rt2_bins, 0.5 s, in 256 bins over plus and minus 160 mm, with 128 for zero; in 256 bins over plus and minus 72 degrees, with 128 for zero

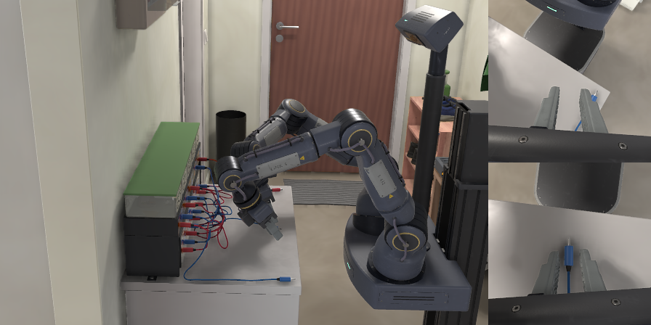R 410 18 46, -37 -8 -93, -20 98 0, 24. L 413 263 122, -51 -27 -82, -47 88 -1, 24. Base. Camera 471 1699 858, 1 -93 -36, -100 -2 1

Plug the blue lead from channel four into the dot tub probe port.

0 128 128 128 128 128 128 199 112 154 87 128 128 93 199 128 128 128
